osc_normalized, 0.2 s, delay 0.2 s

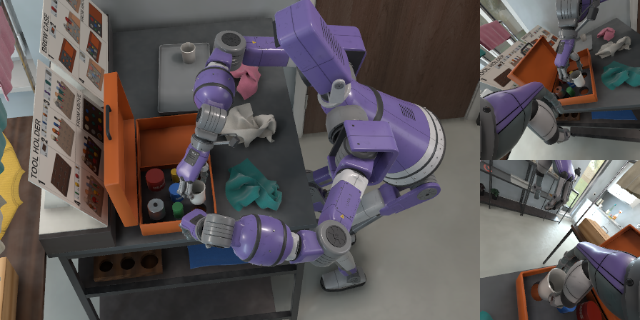R 544 173 917, 0 0 -100, 70 71 0, 45, tips 15 16 124, 24 76 125, 6 76 126, -10 43 56. L 538 374 982, 0 0 -100, -50 87 1, 32, tips 15 -23 124, 21 -70 126, 4 -70 125, -12 -70 122. Base. Camera 523 1233 2507, -6 -58 -81, -99 12 -2

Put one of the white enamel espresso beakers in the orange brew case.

[0.001, 0.005, -0.058, 0.003, -0.010, 0.027, 0.37, 0.000, 0.000, 0.000, 0.000, 0.000, 0.000, 0.000, 0.000, 0.000, 0.000, 0.000, 0.000, 0.000, 0.000, 0.000, 0.000, 0.000, 0.000, 0.34, 0.000, 0.000, 0.000, 0.000, 0.000, 0.000, 0.000, 0.000, 0.000, 0.000, 0.000, 0.000, 0.000, 0.000, 0.000]
